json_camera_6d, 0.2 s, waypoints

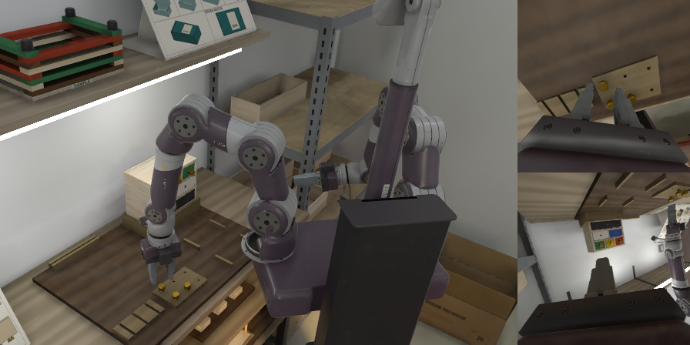R 122 25 1603, -98 13 13, -5 50 -87, 0. L -262 279 1376, -9 85 51, 90 -16 41, 36. Base. Camera 1042, 8 -86 -51
{"right": {"position": [0.122, 0.025, 1.603], "rotation": [0.177, 0.859, 0.481, -0.054, 0.496, -0.866], "gripper": 0.000}, "left": {"position": [-0.262, 0.279, 1.376], "rotation": [-0.436, -0.497, 0.750, 0.896, -0.161, 0.415], "gripper": 0.036}, "base": [0.000, 0.000, 0.000]}

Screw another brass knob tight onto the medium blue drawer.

{"right": {"position": [0.122, 0.025, 1.603], "rotation": [0.177, 0.859, 0.481, -0.054, 0.497, -0.866], "gripper": 0.000}, "left": {"position": [-0.263, 0.282, 1.378], "rotation": [-0.388, -0.503, 0.772, 0.918, -0.135, 0.373], "gripper": 0.035}, "base": [0.000, 0.000, 0.000]}
